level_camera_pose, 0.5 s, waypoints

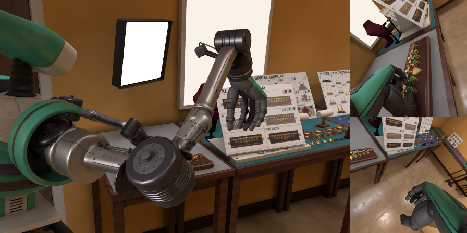R 162 262 747, -13 98 -13, 70 19 69, 36, tips 15 21 124, 21 72 125, 4 72 125, -12 73 122, -27 75 109. L -68 570 1112, 4 100 6, -58 7 -81, 10, tips 18 -29 107, 19 -63 108, 6 -44 67, -10 -42 59, -22 -40 54. Base. Camera 600, 1 31 95, 100 -2 0
R541566437487598487570519569036t500500500i500500500m500500500r500500500l500500500 L483642528504600506442507419010t500500500i500500500m500500500r500500500l500500500 B500500500

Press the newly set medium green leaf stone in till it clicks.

Ri500501500 L483641528504600506442507419012i499497500m500500507r500500504l501501504
